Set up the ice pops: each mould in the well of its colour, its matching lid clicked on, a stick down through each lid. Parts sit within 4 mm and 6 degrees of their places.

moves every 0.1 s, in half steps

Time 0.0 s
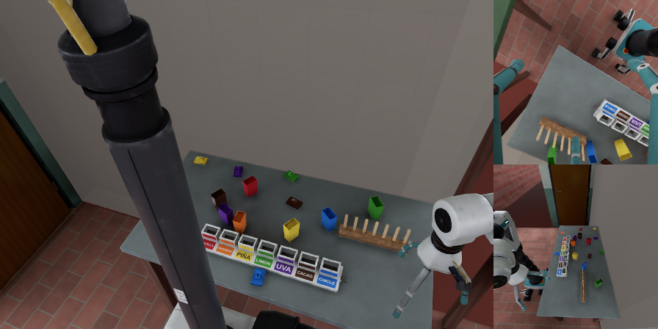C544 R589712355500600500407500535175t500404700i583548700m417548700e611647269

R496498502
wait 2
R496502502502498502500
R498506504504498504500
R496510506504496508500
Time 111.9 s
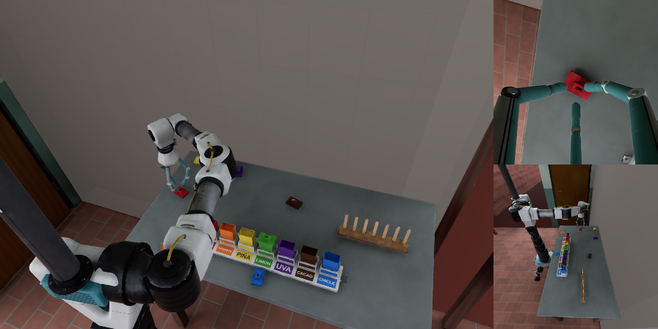C544 R403767505500600500580500439032t500478699i519511699m481511700e463679440

R498512500
R500524500
R500534500
R500534498
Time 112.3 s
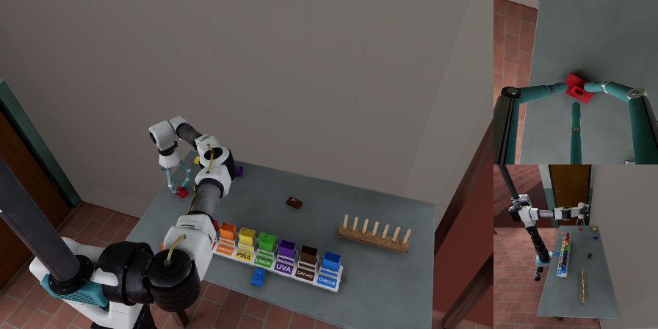C544 R404771505499600500579500439032t500478699i519511699m481511700e462680440

R498526498
R498518498
hold
hold
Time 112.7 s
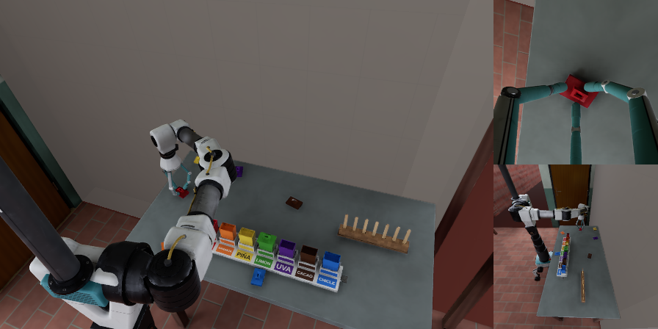C544 R404774505499600500580500439032t500478699i519511699m481511700e462683440

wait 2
Rt500505500i496497500m505497500
Rt500511500i491494500m509494500
Rt500504499i495497499m505497499
Rt500501500i499500500m501499500
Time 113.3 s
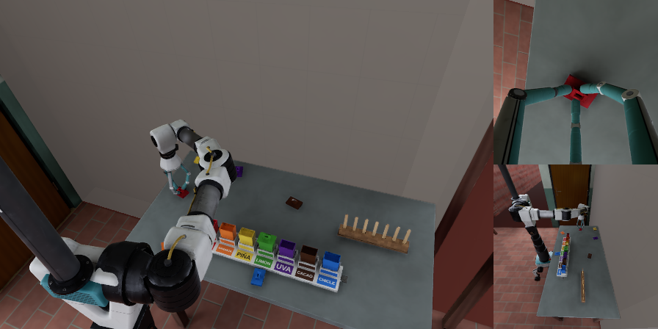C544 R404774505499600500580500439016t500486699i513507699m487507699e462683440

Rt500502500i500501500m501500500
Rt500505499i494497498m506497498
Rt500509497i488493496m512493496
Rt500499500i500499500m501500500
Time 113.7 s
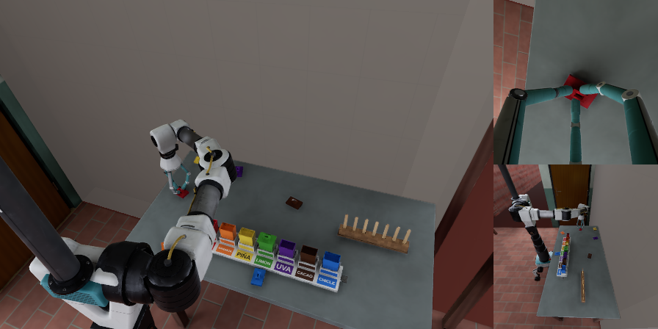C544 R404774505499600500579500439013t500488698i512507699m489506699e462683440

Rt500503499i495498498m506497498
Rt500508498i489495496m512494496
Rt500512496i485493494m515492494
hold
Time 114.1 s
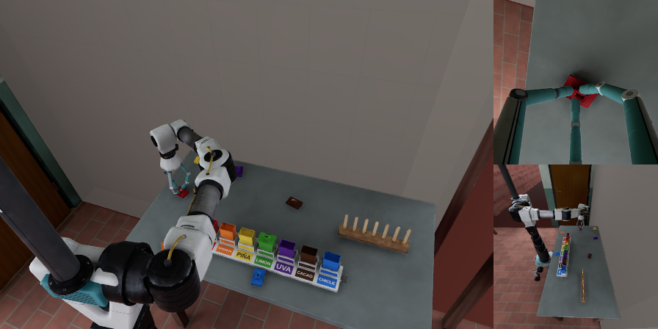C544 R404774505499600500579500439011t500490698i512507698m490506699e462683440

R498488498t500509497i486492495
R498472498500498500500
R505448487500496500500
R514426470500492500500
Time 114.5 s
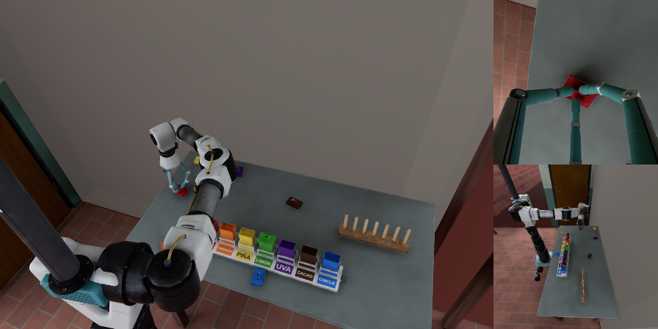C544 R404771505499600500580500440011t500490698i512506699m490506699e463681440

R530416447500490500500
R546412426500488500500
R556420410500488500500
R564430399500488500500i485493494m515493494
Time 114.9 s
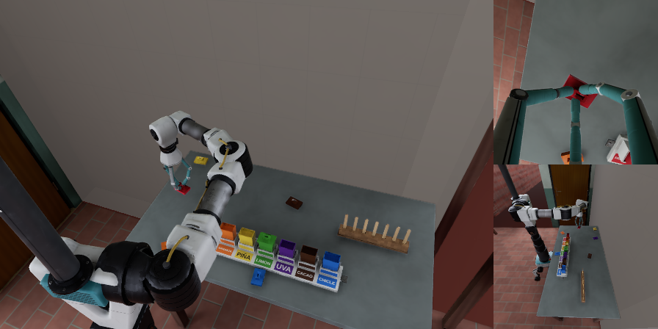C544 R410758495499600501583501445011t500490698i512506699m490506699e477672436

R566440391498490500500
R568448390498490500500
R569456386498488500500e601464438
R571460386498488498500e598468433
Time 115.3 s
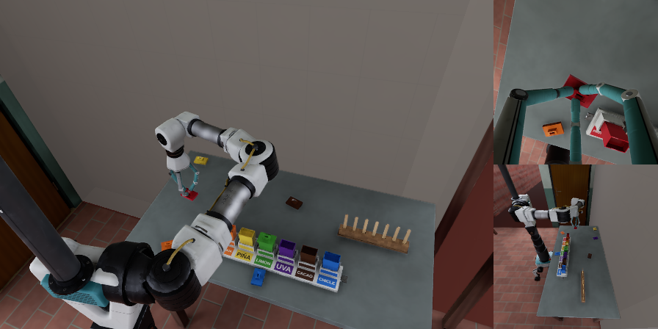C544 R422749478499600501587501450011t500490698i511507699m490506699e495666427

R572468384498488498500
R572476384498488500500
R568482390498488500500
R563490397498488500500
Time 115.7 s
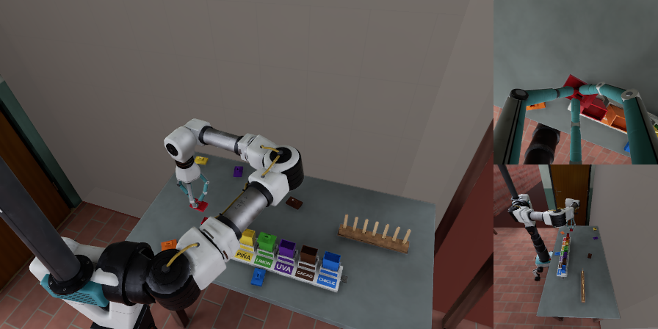C544 R434745459499600501590501456011t500490698i511507699m490506699e511662415

R551502415498488500500
R536516438498488500500
R520520461
R508514481498494498500
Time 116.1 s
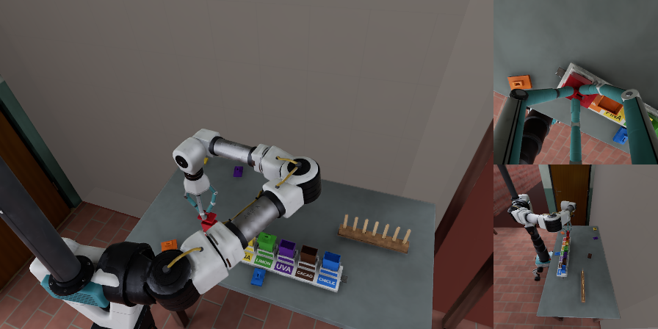C544 R442746448499600501593501462011t500490698i511507699m490506699e519664406

hold
hold
R498498500498500500500
Rt500508498i485494495m516493494
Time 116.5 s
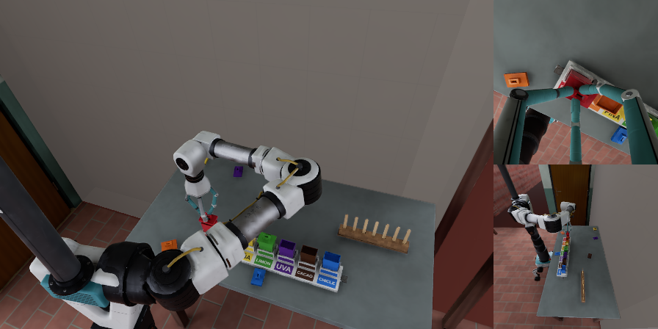C544 R442747447500600500593500463011t500490698i511507699m490506699e519664406

hold
R496500499
R494508499498498498500
R494516501497496495500
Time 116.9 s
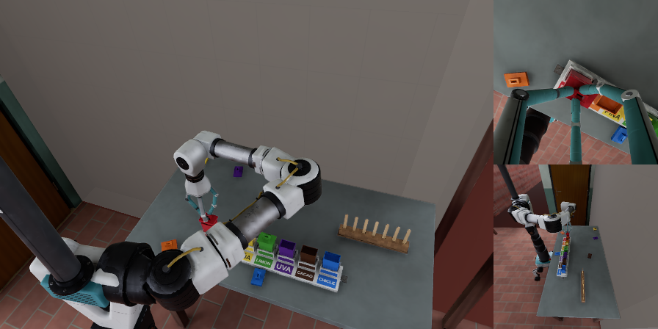C544 R442747447500600500593500463011t500490698i511507699m490506699e519664406

R496522501495496493500
R496522501497498495500
R498522500
R497522497
